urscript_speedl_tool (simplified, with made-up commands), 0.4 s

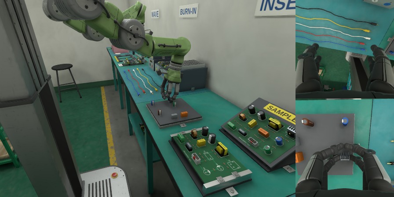R 90 372 766, -23 97 -8, -31 0 95, 0, tips 19 -9 143, 18 6 142, -18 18 146, -18 -17 146. L -52 211 1075, -1 100 0, 46 0 -89, 126, tips 18 74 147, 18 -74 147, -18 -74 147, -18 74 147. Base. Camera 1227, -1 44 90, 100 3 0

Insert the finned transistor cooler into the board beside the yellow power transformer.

right: speedl(in_tool([0.001, 0.000, -0.007, 0.00, 0.00, 0.00]), a=5)
right: rq_move(217)
right: set_thumb([0.000, 0.000, 0.000])
right: set_index([0.000, 0.000, 0.000])
right: set_middle([0.000, 0.000, 0.000])
right: set_ring([0.000, 0.000, 0.000])
left: speedl(in_tool([0.000, 0.000, 0.000, 0.00, 0.00, 0.00]), a=5)
left: rq_move(0)
left: set_thumb([0.000, 0.000, 0.000])
left: set_index([0.000, 0.000, 0.000])
left: set_middle([0.000, 0.000, 0.000])
left: set_ring([0.000, 0.000, 0.000])
set_base([0.000, 0.000, 0.000])
